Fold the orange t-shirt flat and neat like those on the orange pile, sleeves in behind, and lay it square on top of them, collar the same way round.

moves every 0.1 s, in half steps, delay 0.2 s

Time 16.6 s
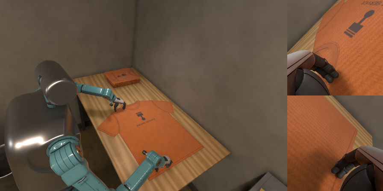C536 R555745387500600500585500553060t515509624i521584626m504584625e486711322 L473745517500600500415500447060t515491624i521416626m504415625e380685504

R500508500 L500508500
R500510500 L500510500
R500500500 L500500500
hold
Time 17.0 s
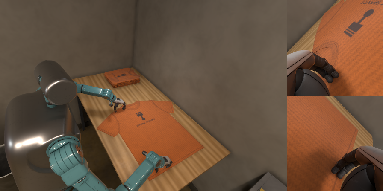C536 R555746387500600500585500553060t515509624i521584626m504584625e486711322 L473745517501600500415501447060t515491624i521416626m504416625e380685504

Li500500499
hold
hold
Lm500501500
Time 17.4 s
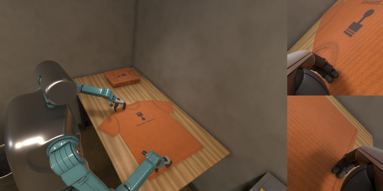C536 R555745387500600500585500553060t515509624i521584626m504584625e486711322 L473745517500600500415500447060t515491624i521416625m504416625e380685504

R500502500 L500502500i500500501
R500504500 L500504500
R500506500
L500506500
R500506500
Lm499500500
R500508500 L498508500
Rt500501500
Ri500501500
Li500500499
hold
Rt500505500i500495500m500495500 L500506500t500495500i500505500m500505500
Li500506500
Rt500505500
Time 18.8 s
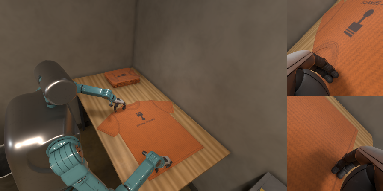C536 R555746387500600500585500553060t515509624i521584626m504584625e486711322 L473745517501600500415501447060t515491624i521416625m504416625e380686504

Rt500505500i500495500m500495500 Lt500495500i500505500m500505500
Ri500495500m500495500 L498508500i500505500m500505500
Rt500505500i500495500 Lt500496500
Ri500494500m500495500 Lt500496500i500504500m500505500
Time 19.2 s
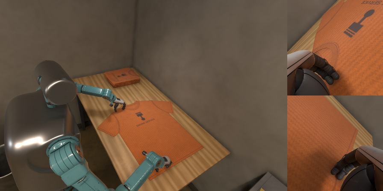C536 R555746387500600500585500553053t515512624i521580626m504580625e486711322 L473745517500600500415501447052t515488624i521421625m504420625e380686504

Rt500505500i500494500 L500506500500500500500t500495500i500504500
Ri500494500m500496500 Li500504500m500504500
Rt500505500i500494500m500496500 Lt500495500i500504500m500504500
Rt500505500i500494500m500496501 Lt500495500i500504500m500504500
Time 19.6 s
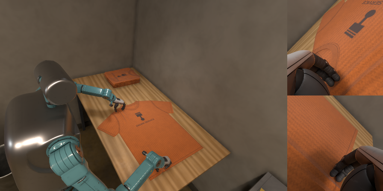C536 R555746387500600500585500553044t515515624i521574626m504574625e486711322 L473745517501600500415501447044t515485624i521426625m504426625e380686504

Rt500505500i500493500m500496501 Lt500495500i500504500m500504500
Rt500505500i500493499m500495500 Lt500494500i500504500m500504500
R498508498t500505500i500493500m500494500 L500508500i500504500m500505500
Rt500505500i500493500m500495500 Lt500494500i500505500
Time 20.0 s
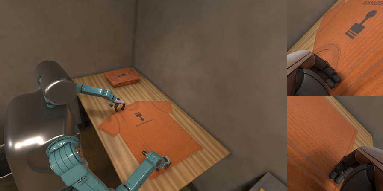C536 R555745387500600500585499553035t515519625i521568626m504570626e486711322 L473745517501600500415501447037t515482625i521430625m504430625e380686504

Rt500506500i500494500m500495500 Lt500494500i500505500m500505500
R500508500t500506500i500492499m500495500 Lt500493499i500505500m500505500
Rt500506500i500492499m500495500 L498506502t500493499i500505500m500505500
Rt500507500i500493500m500495500 Lt500494500i500505500m500505500
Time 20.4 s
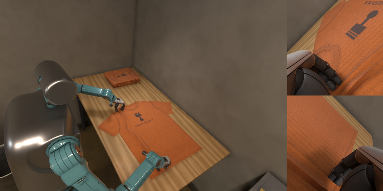C536 R555745387500600500585499553024t515524625i521561626m504563625e486711322 L473745516501600500415501447028t515478625i521434625m504435625e380686504

Rt500507500i500494500m500495500 Lt500495500i500505500m500505500
Rt500508499i500493499m500495500 L500508500t500496500i500506500m500505500
Rt500508499i500492498m500495500 Lt500494500i500506500m500505500
Rt500508499m500495500 Li500506500m500505500
